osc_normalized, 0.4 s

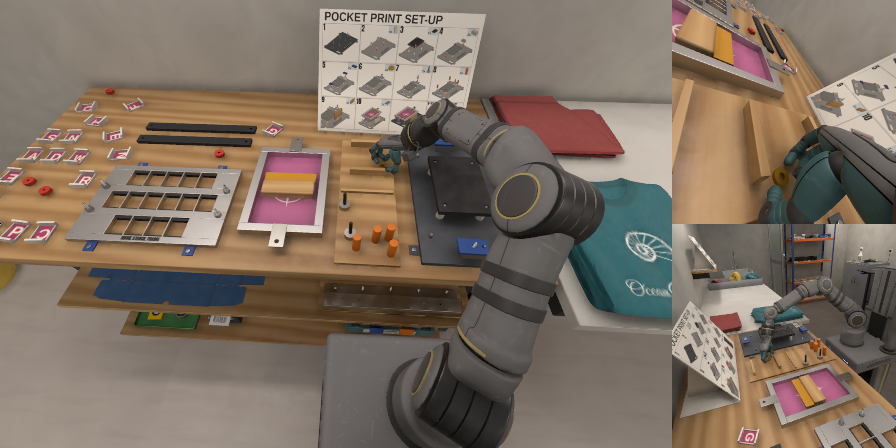R 591 66 6, -8 8 -99, 71 71 0, 16, tips 14 19 91, 14 60 91, 5 37 62. Base. Head 3 54. Camera 13 162 543, 58 3 -81, 5 -100 0

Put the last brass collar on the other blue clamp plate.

[0.001, 0.001, 0.017, 0.000, 0.000, 0.000, 0.73, 0.001, 0.029, -0.002, 0.000, -0.034, 0.001, 0.000, 0.000, 0.000, 0.000, 0.000, 0.000, 0.000, 0.000]
